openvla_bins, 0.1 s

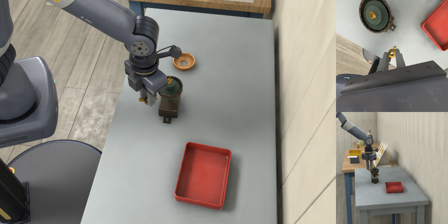R -54 -38 960, 1 57 82, 69 59 -42, 21. Camera 904, -1 -58 -81

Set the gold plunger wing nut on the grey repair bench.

123 142 137 128 128 128 1
